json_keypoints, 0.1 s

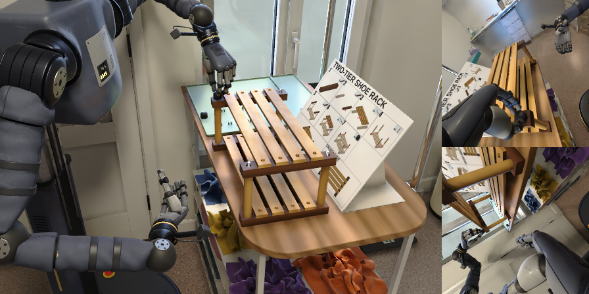R 290 -99 129, -30 77 56, 24 63 -74, 96, tips 15 -12 123, 21 106 124, 4 106 125, -13 107 122, -28 104 102. L 362 251 213, 0 0 -100, -67 75 0, 17, tips 15 -31 124, 24 -63 125, 7 -63 125, -9 -40 66, -21 -39 60. Base. Camera 524 -968 806, -10 83 -55, 99 12 -1
{"right": {"points": [325.5, -191.7, 61.3, 275.6, -135.8, 171.5, 303.8, -62.6, 86.0], "thumb": [15.0, -12.1, 123.0], "index": [21.1, 105.7, 124.2], "middle": [4.0, 106.4, 125.3], "ring": [-12.5, 106.7, 121.6], "little": [-28.2, 104.4, 102.2]}, "left": {"points": [362.0, 251.7, 332.7, 349.6, 265.2, 212.7, 374.2, 237.8, 212.8], "thumb": [15.1, -31.1, 124.4], "index": [23.6, -62.9, 125.1], "middle": [6.6, -62.9, 124.9], "ring": [-9.5, -40.3, 65.6], "little": [-21.2, -39.0, 59.6]}, "base": [0.0, 0.0, 0.000]}

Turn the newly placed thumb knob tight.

{"right": {"points": [326.2, -191.3, 61.0, 276.4, -135.4, 171.2, 304.5, -62.2, 85.7], "thumb": [14.9, -12.0, 123.1], "index": [21.1, 105.6, 124.3], "middle": [3.9, 106.3, 125.3], "ring": [-12.6, 106.7, 121.6], "little": [-28.2, 104.3, 102.2]}, "left": {"points": [363.1, 252.6, 329.5, 355.7, 269.1, 209.5, 369.1, 235.2, 209.5], "thumb": [14.8, -31.2, 124.4], "index": [24.3, -62.9, 125.6], "middle": [6.7, -63.3, 125.4], "ring": [-9.5, -40.3, 65.7], "little": [-20.8, -38.9, 58.8]}}
